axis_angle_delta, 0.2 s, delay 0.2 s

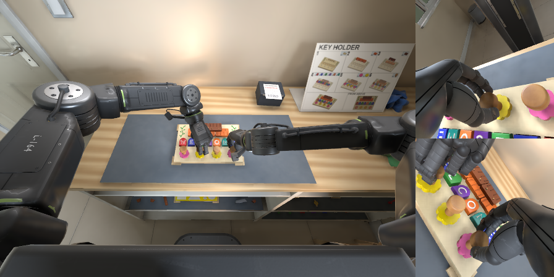R 445 -98 67, 1 0 -100, 93 38 1, 21, tips 13 22 105, 20 55 105, 6 55 106, -8 35 48, -18 35 43. L 444 31 65, 0 0 -100, 87 49 0, 21, tips 13 -22 104, 20 -55 105, 5 -56 105, -9 -35 47, -18 -34 43. Base. Head 0 54. Camera 128 0 571, 59 0 -81, 0 -100 0

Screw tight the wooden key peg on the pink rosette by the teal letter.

right position: -0.1 0.0 -0.1; rotation: -0.02 0.03 1.00 20.8; gripper: 2.5; thumb: 0.0 -0.2 0.0; index: 0.0 0.2 0.0; middle: 0.0 0.2 0.0; ring: 0.0 -0.1 0.1; little: 0.0 0.0 0.0
left position: 0.0 -0.1 0.1; rotation: 0.00 -0.02 1.00 18.6; gripper: 2.4; thumb: 0.0 0.1 0.0; index: 0.0 -0.1 0.0; middle: 0.0 -0.1 0.0; ring: 0.0 0.0 0.0; little: 0.0 0.1 0.0
base: 0.0 0.0 0.0
